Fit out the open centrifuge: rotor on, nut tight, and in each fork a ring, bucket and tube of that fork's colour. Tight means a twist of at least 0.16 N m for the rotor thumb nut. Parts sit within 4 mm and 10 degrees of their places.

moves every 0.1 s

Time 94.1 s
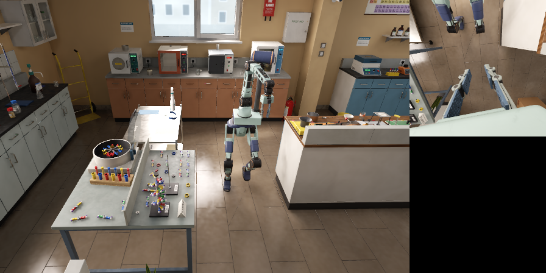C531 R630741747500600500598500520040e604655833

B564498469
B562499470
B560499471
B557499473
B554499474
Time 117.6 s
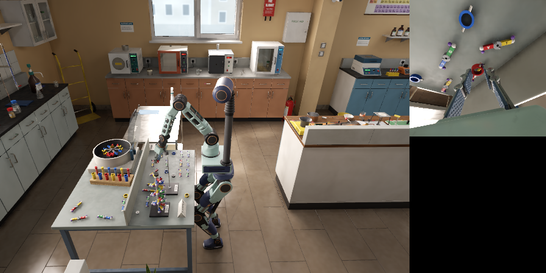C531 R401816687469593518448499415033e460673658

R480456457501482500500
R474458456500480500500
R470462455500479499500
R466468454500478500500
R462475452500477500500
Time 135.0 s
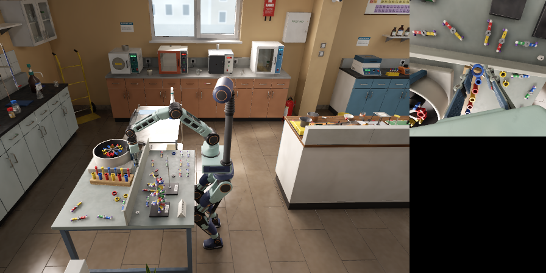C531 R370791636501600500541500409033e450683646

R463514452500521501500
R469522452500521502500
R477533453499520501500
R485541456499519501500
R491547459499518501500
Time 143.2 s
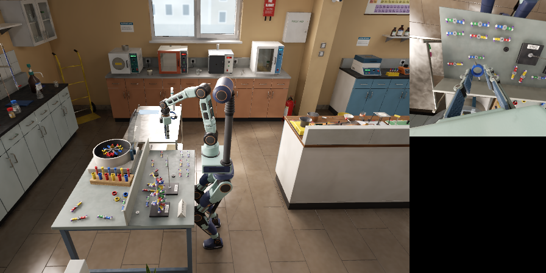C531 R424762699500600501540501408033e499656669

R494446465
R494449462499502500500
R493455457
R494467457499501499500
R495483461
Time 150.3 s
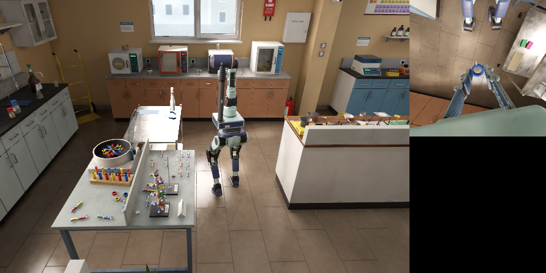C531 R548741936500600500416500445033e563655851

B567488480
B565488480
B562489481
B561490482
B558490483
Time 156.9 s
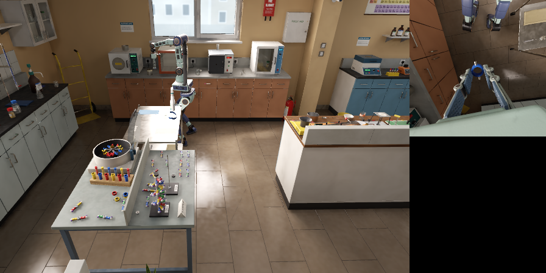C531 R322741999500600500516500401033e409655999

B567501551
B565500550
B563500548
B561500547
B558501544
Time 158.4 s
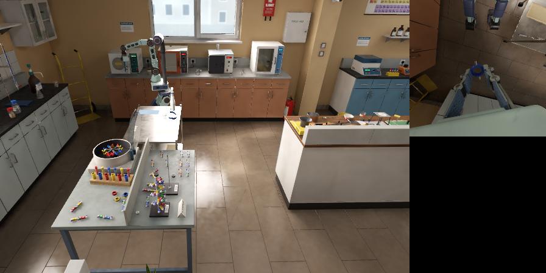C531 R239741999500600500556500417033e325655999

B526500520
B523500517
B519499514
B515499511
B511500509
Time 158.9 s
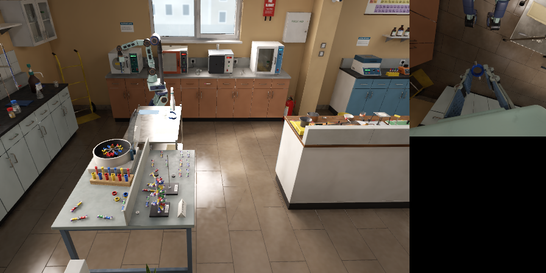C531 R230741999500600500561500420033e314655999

B508500506
B504500503
B502500501
B503500502
B507500504
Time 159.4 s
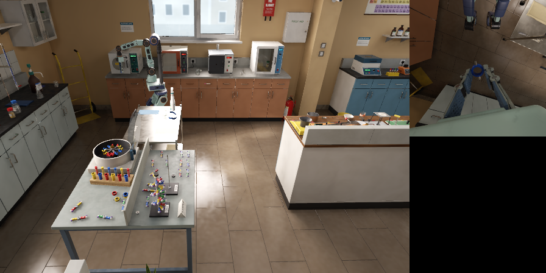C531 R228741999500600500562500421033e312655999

B511500505
B514500507
B517500509
B521501511
B524501513
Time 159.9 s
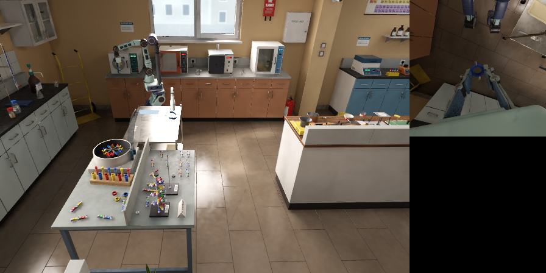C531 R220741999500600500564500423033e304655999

B528501514
B531501516
B534501518
B537502520
B540502521
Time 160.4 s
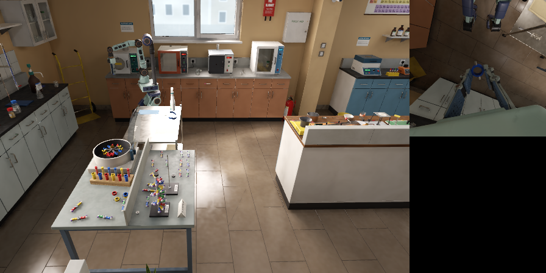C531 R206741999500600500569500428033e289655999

B543502522
B546502524
B549502526
B552502527
B554502528
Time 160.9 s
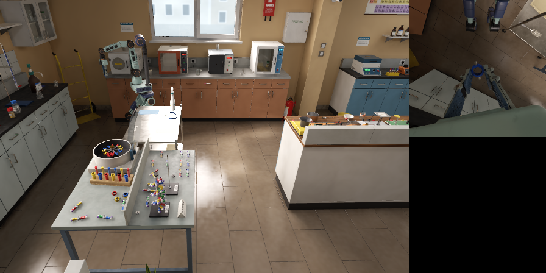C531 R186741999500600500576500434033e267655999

B557503530
B559503531
B561503532
B562503532
B565504534
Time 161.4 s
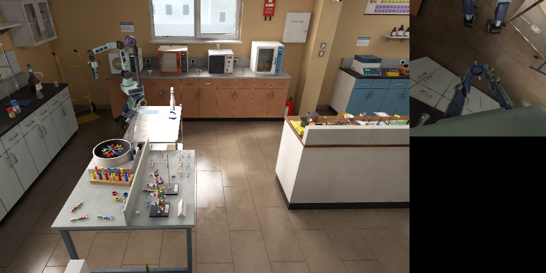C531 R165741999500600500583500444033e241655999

B567504535
B569504536
B570504537
B571504537
B572504538
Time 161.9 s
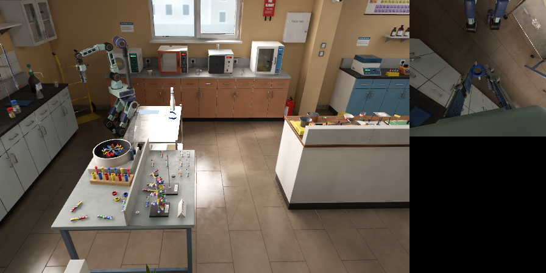C531 R145741968500600500590500456033e213655999

B574504539
B575504539
B575504539
B576505540
B577505541
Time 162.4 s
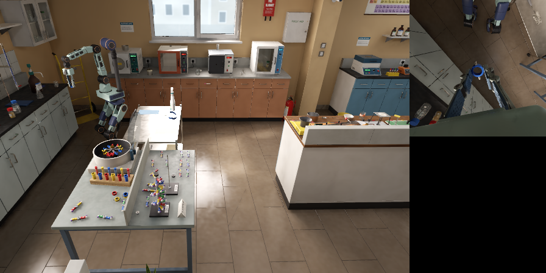C531 R129741926500600500595500470033e188655995

B577504540
B577504540
B576505540
B577505541
B576504539
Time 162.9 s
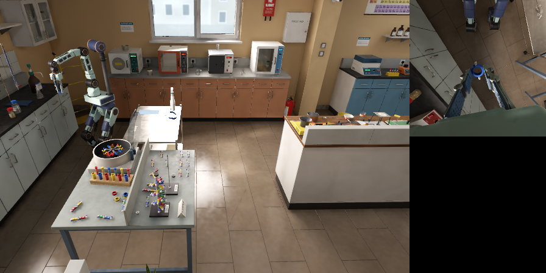C531 R120741881500600500599500485033e168655959

B576504540
B576504540
B574504539
B573504538
B571504537
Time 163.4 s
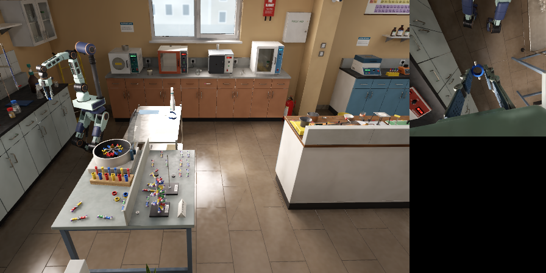C531 R117741837500600500600500499033e153655920

B570504536
B569504536
B568504536
B566504535
B564503533
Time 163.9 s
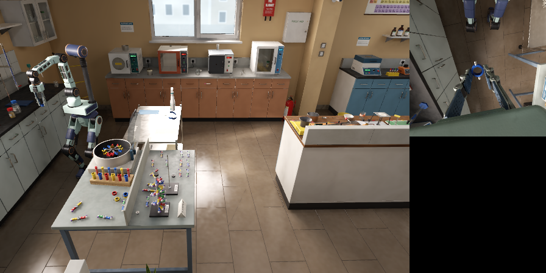C531 R121741797500600500599500513033e145655884

B562503532
B560503531
B557503530
B555503529
B552503528
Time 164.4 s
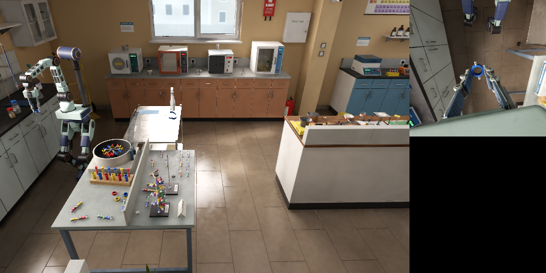C531 R128741763500600500597500524033e142655852

B550502526
B547502524
B545502523
B541502522
B538501521
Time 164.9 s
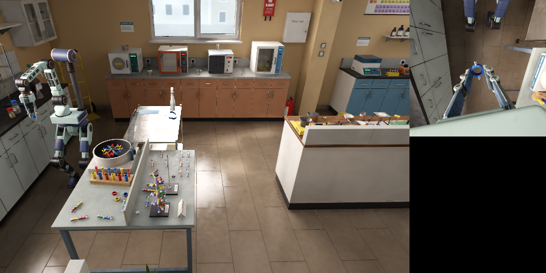C531 R136741738499600500595500533033e142655826

B535501519
B532501516
B529501514
B525501513
B522501512
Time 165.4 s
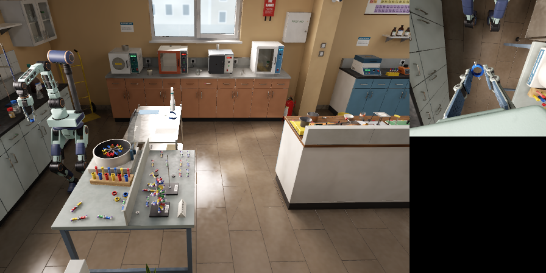C531 R143741722500600500593500538033e144655809

B518501510
B515500508
B512500506
B508500504
B505500502
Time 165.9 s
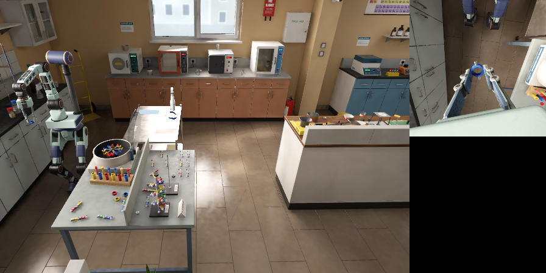C531 R146741715500600500592500540033e145655802

hold
hold
hold
hold
B502499503
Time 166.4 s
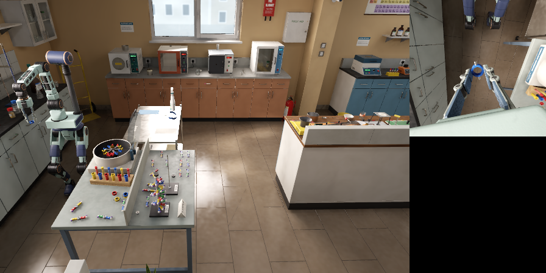C531 R146741715500600500592500540033e145655801

B506497508
B511495515
B516493522
B520491529
B525489536
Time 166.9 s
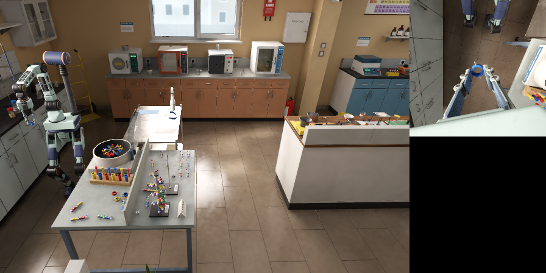C531 R151741707500600500588501547033e143655795

B530488543
B534486548
B538484554
B541483559
B544482564
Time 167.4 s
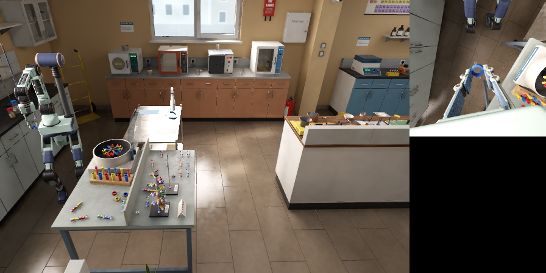C531 R166741690500600500577500564033e142655775

B548481568
B551480572
B553479575
B555479579
B557478581
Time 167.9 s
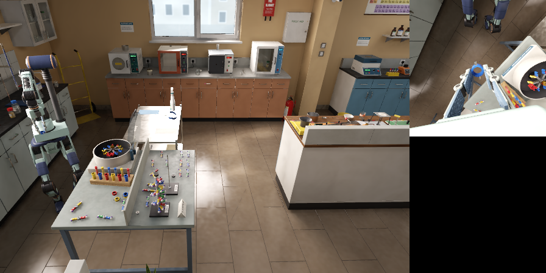C531 R193741671500600500556500583033e146655747

B559477583
B560477585
B560478585
B560477586
B560477584
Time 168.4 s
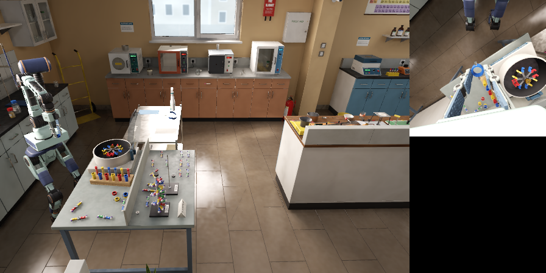C531 R229741660500600500527501596033e160655717

B558478582
B558478582
B555478578
B553479576
B551480574
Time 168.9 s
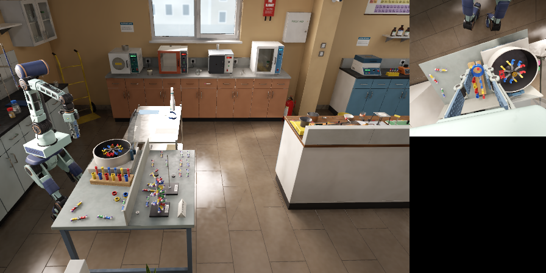C531 R264741660500600500497500600033e182655694

B549481570
B545482563
B542483559
B538484554
B533486549
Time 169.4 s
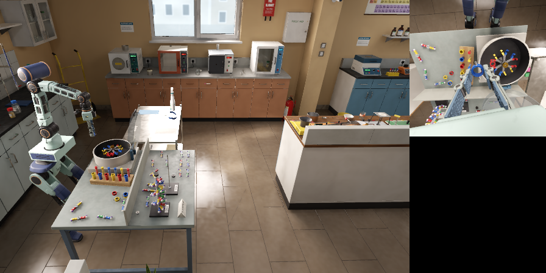C531 R290741668500600499475500597033e203655681

B529487543
B525489536
B521491529
B516493523
B511495516
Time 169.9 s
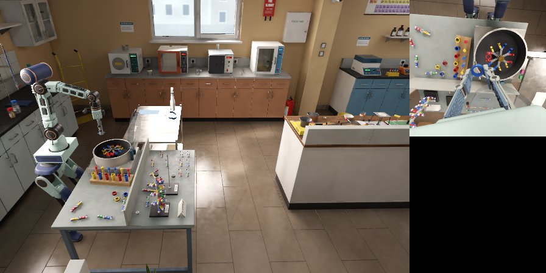C531 R303741674500600499464500593033e216655677

B506497509
hold
hold
R501491503500498500500
R505486508500496500500
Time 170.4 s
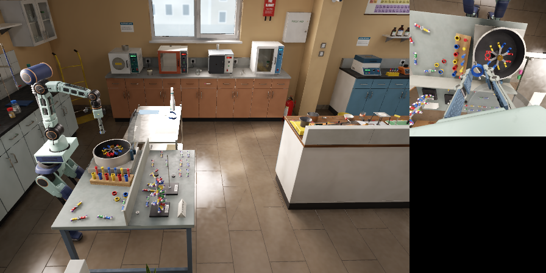C531 R304738675500600500461500592033e217655676

R510495517500494500500
R514512524500491500500
R515532526500487500500
R513547524500483500500
R512555522501481500500
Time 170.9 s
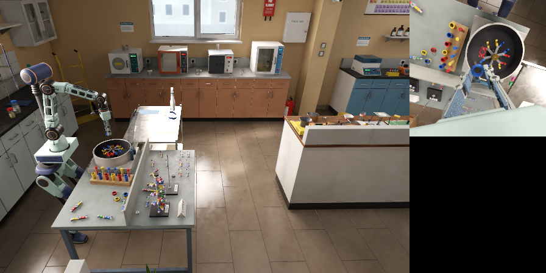C531 R311753687499600499441500580033e226657678

R511559521501479499500
R509559520500479499500
R508560520500479499500
R507559519500481499500
R505556516501483499500
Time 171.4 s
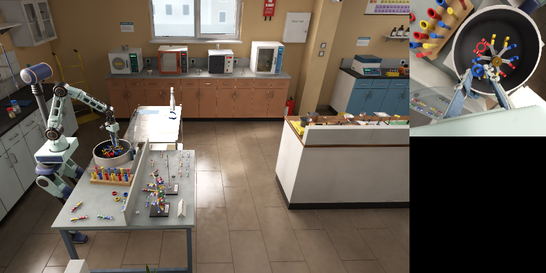C531 R316784697499600499416500554033e244662682

R503545510501488499500
R501532504500493499500
R500516501500497500500
R500505500
hold
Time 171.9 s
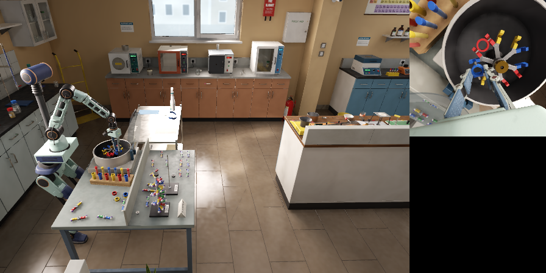C531 R316796699500600500411500545033e254666684

hold
R502502498500501500500
R503505497500502500500
R503508497500502500500
R501510499
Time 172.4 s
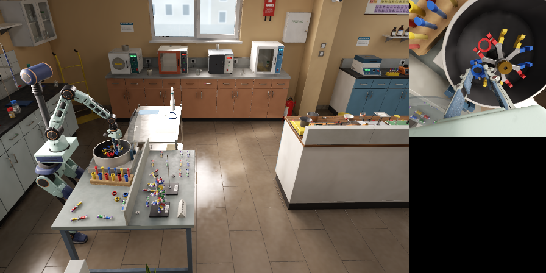C531 R317799698500600500412500547033e255667684

R500511500
R500509500
R500505500
hold
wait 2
R500500500500500500510
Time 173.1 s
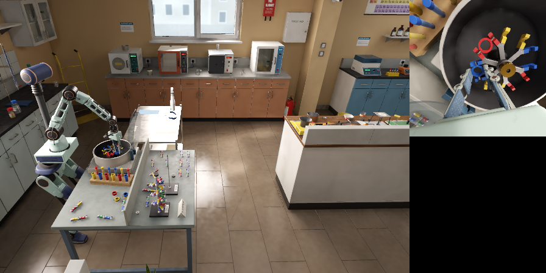C531 R317802698500600500412500547033e258669684

R500500500500500500507
hold
hold
R500493500
R500481499500501500500
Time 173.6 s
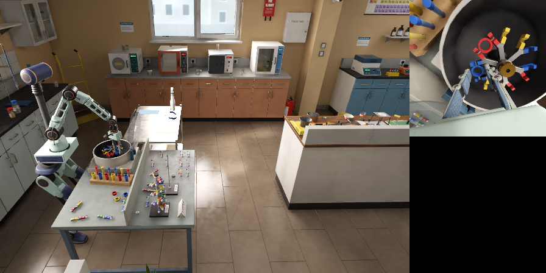C531 R317801698500600500412500547040e257668684

R503474491500502500500
R508475478500504500500
R515482462500506500500
R520490449500508500500
R523499441500510500500
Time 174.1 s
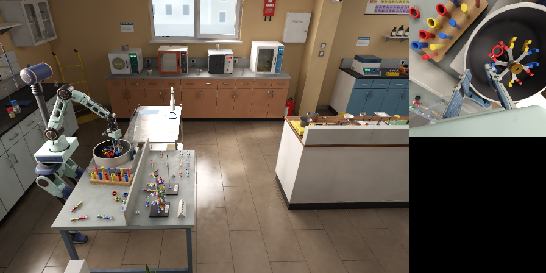C531 R323790683500600500416500555040e254666679

R525505439500511500500
R525510438500512500500
R525513439499512500500
R525515440499513500500
R524517441500513499500
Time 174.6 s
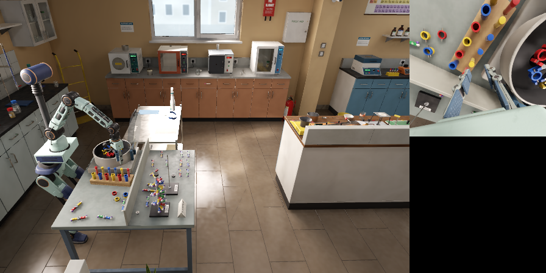C531 R336795650499600500431499572040e267675667

R523518441500513499500
R524519441499513499500
R524521442499512499500
R524522442499512499500
R522525444499511499500
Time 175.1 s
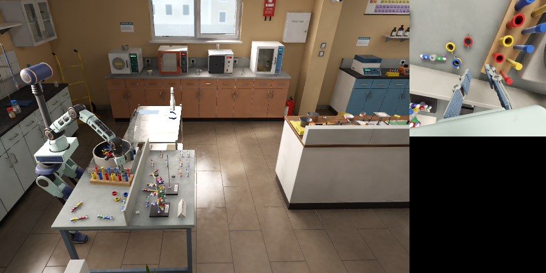C531 R349806619499600500450499586040e280693651

R520530450500509499500
R516533461500508499500
R510533476499506499500
R505524491
R502510499499501499500
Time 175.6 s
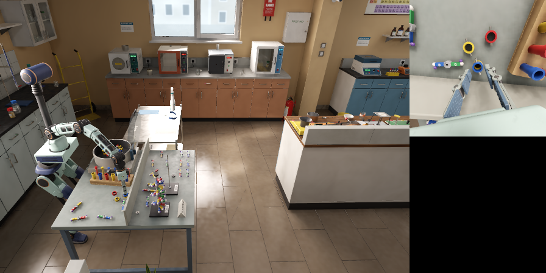C531 R356822601499600500461499592040e287714641

hold
hold
hold
R501500500
R501500501
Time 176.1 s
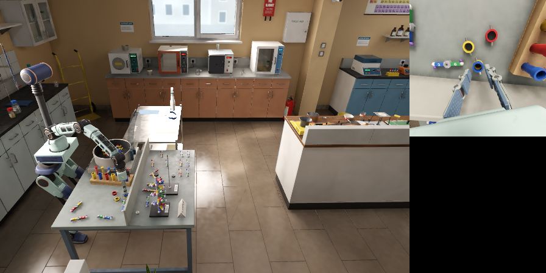C531 R356822601500600500461500592040e287714641

R501500501
hold
hold
hold
R499509500
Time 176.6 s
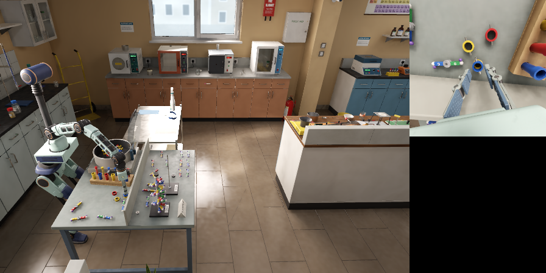C531 R356822601500600500461500592040e288714641

R498517500500499500500
R498519500
R499514500
R500508501
hold
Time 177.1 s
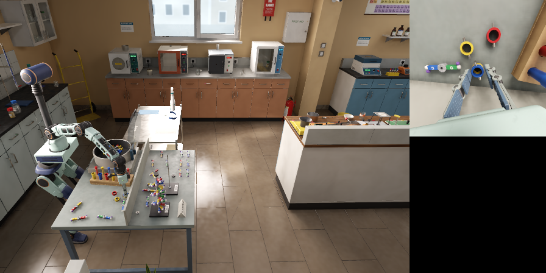C531 R356830602500600500460500592040e289718640

hold
hold
R500500500500500500489
hold
hold
hold
